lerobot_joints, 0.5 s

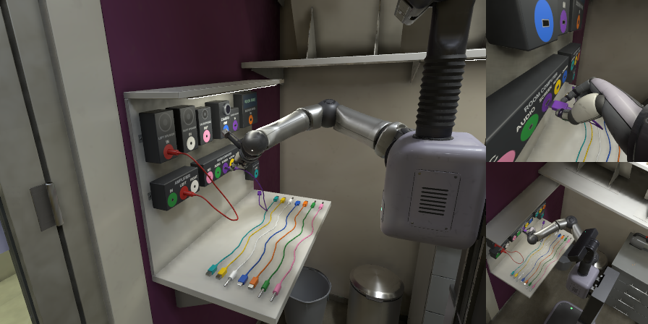R joints 109 35 70 102 53 102 -8, 587 -156 228, 70 -4 -71, -6 -100 0, 5, tips 10 28 104, 13 53 106, 6 37 54, -8 36 48. Torso joints 802. Base. Camera 143 675 534, 42 -86 -30, -90 -43 -4
{"j1.pos": 109.0, "j2.pos": 34.6, "j3.pos": 70.3, "j4.pos": 102.0, "j5.pos": 53.0, "j6.pos": 102.3, "j7.pos": -8.2, "grip.pos": 6, "thumb_x.pos": 10.0, "thumb_y.pos": 27.7, "thumb_z.pos": 104.5, "index_x.pos": 13.1, "index_y.pos": 53.3, "index_z.pos": 106.1, "middle_x.pos": 5.9, "middle_y.pos": 37.5, "middle_z.pos": 53.6, "ring_x.pos": -8.4, "ring_y.pos": 36.1, "ring_z.pos": 47.7, "t1.pos": 802.3, "forward.pos": 0.0, "left.pos": 0.0, "turn_left.pos": 0.0}

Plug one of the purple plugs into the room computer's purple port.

{"j1.pos": 108.9, "j2.pos": 34.1, "j3.pos": 69.4, "j4.pos": 99.9, "j5.pos": 53.2, "j6.pos": 100.7, "j7.pos": -8.7, "grip.pos": 0, "thumb_x.pos": 10.7, "thumb_y.pos": 37.0, "thumb_z.pos": 102.1, "index_x.pos": 14.4, "index_y.pos": 42.4, "index_z.pos": 102.5, "middle_x.pos": 5.9, "middle_y.pos": 37.5, "middle_z.pos": 53.7, "ring_x.pos": -8.4, "ring_y.pos": 36.0, "ring_z.pos": 47.7, "t1.pos": 802.8, "forward.pos": 0.3, "left.pos": 0.1, "turn_left.pos": 0.0}
